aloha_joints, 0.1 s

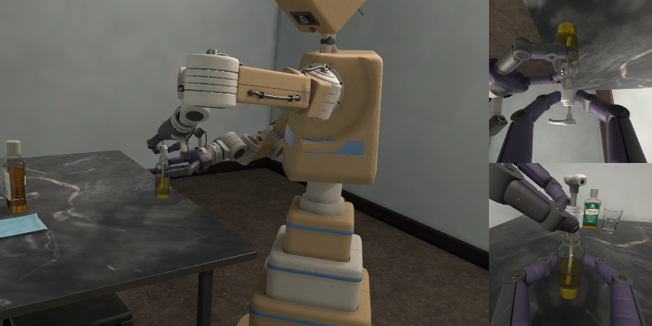R joints 36 6 -74 98 13 -32 119, 422 155 71, 61 77 -18, 79 -62 0, 29, tips 0 -23 145, 0 23 146. L joints 110 61 -109 136 -35 -20 20, 423 163 133, 53 -56 -64, 72 69 0, 17, tips 0 15 146, 0 -19 146. Torso joints 365. Camera -30 1351 460, 19 -95 -27, -98 -21 6
[1.921, 1.057, -1.901, 2.370, -0.607, -0.347, 0.354, 0.14, 0.000, 0.015, 0.146, 0.000, -0.019, 0.146, 0.625, 0.099, -1.299, 1.718, 0.222, -0.551, 2.076, 0.23, 0.000, -0.023, 0.145, 0.000, 0.023, 0.146, 0.365]

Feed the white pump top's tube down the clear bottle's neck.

[1.893, 1.060, -1.906, 2.366, -0.586, -0.361, 0.324, 0.02, 0.000, -0.001, 0.139, 0.000, 0.004, 0.136, 0.625, 0.099, -1.300, 1.714, 0.222, -0.551, 2.075, 0.12, 0.000, 0.002, 0.135, 0.000, -0.015, 0.127, 0.364]
